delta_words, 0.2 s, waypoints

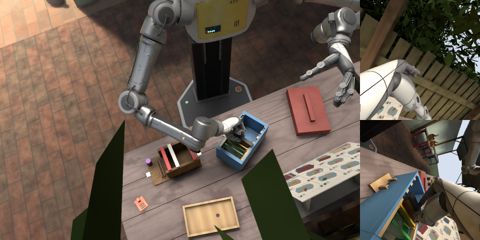R 130 1262 515, 51 78 -35, 61 -4 79, 4, tips 16 36 134, 17 64 135, 8 49 68, -11 46 60. L 327 811 478, -74 30 -60, -59 13 79, 104, tips 9 10 133, 25 -112 135, 6 -113 135, -11 -113 131. Base. Camera 1405, -10 90 43, 99 11 0

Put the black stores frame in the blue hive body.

R down 9 away 1 tipaway 0 close 4t501513495i502487496m500500500r500500500 L right 0 tipaway 0 B500500500
